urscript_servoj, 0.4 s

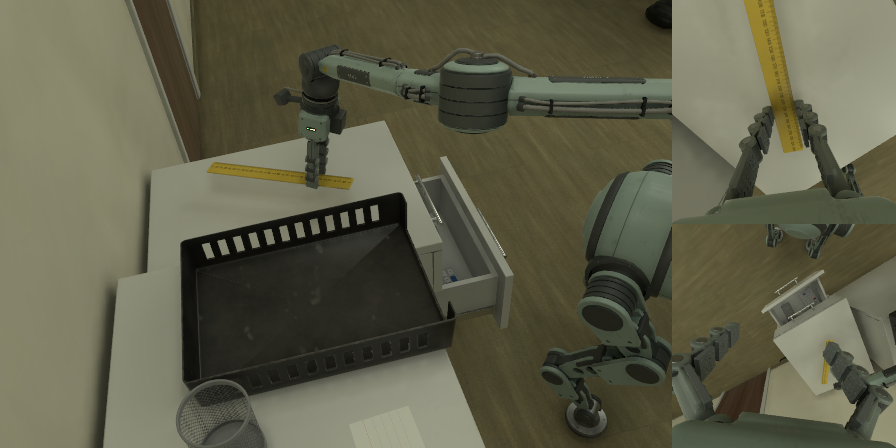R joints 133 12 -108 70 -48 98 -125, 541 -4 701, 0 0 -100, 0 100 0, 116. L joints 95 29 -113 53 99 -68 -141, 751 281 359, 18 5 -98, 27 -96 0, 33. Torso joints 206. Camera 126 994 1099, 47 -56 -68, -83 -55 -12
servoj([2.3217, 0.2095, -1.8790, 1.2277, -0.8439, 1.7136, -2.1854]) # right
rq_move(0) # right
servoj([1.6592, 0.5129, -1.9678, 0.9324, 1.7281, -1.1931, -2.4644]) # left
rq_move(183) # left
set_torso([0.206])

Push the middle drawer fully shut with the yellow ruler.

servoj([2.3221, 0.2102, -1.8790, 1.2292, -0.8444, 1.7127, -2.1849]) # right
servoj([1.7472, 0.5384, -2.0277, 1.2995, 1.6684, -1.1803, -2.0558]) # left
rq_move(203) # left
